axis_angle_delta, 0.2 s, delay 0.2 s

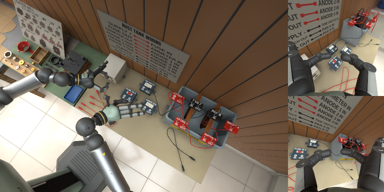R 666 -112 1163, 88 -19 -43, 11 -81 58, 22, tips 0 -21 129, 23 101 131, 0 19 131, -23 95 135. L 692 81 1070, 68 -60 -42, -65 -76 2, 22, tips 0 21 129, 23 -102 130, 0 -19 131, -23 -101 131. Base. Camera 569 -293 1969, 20 18 -96, 66 -75 -1

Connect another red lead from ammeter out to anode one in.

right position: -0.1 0.0 0.0; rotation: 0.92 -0.01 0.39 0.1; gripper: 2.1; thumb: 0.0 0.0 0.0; index: 0.0 0.3 -0.3; middle: 0.0 0.0 0.0; ring: 0.0 0.4 -0.4
left position: 0.0 0.0 0.0; rotation: 0.91 0.27 0.32 0.1; gripper: 2.1; thumb: 0.0 0.0 0.0; index: 0.0 -0.2 -0.1; middle: 0.0 0.0 0.0; ring: 0.0 -0.2 -0.2
base: -6.1 1.8 9.4
